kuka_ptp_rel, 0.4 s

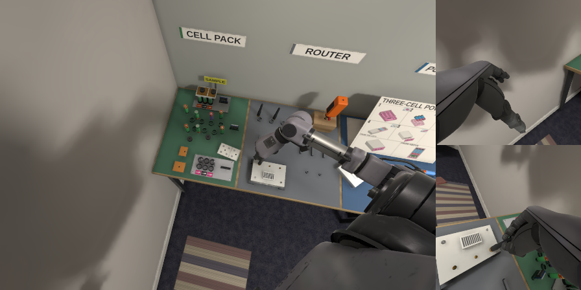R joints -23 40 106 72 -68 -76, 276 -357 128, -1 -2 -100, 25 97 -2, 2, tips 14 37 124, 21 54 126, 5 54 124, -11 40 60, -27 38 55. L joints -63 8 141 -15 -35 49, 196 293 269, 22 -20 -96, -89 -45 -11, 96, tips 15 12 123, 26 -105 124, 5 -106 125, -16 -106 122, -40 -102 103. Torso joints 675. Base. Camera 202 -37 960, 27 -24 -93, -66 -75 0

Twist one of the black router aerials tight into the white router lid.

R: PTP_REL {A1 -11.24, A2 -10.30, A3 7.06, A4 -38.37, A5 22.77, A6 56.38}
R: GRIP(0.0)
R: SET_ring({ring_x 0.0, ring_y 1.0, ring_z -1.2})
R: SET_little({little_x 0.0, little_y 1.0, little_z -1.1})
L: PTP_REL {A1 0.03, A2 0.08, A3 -0.01, A4 -0.04, A5 -0.03, A6 0.10}
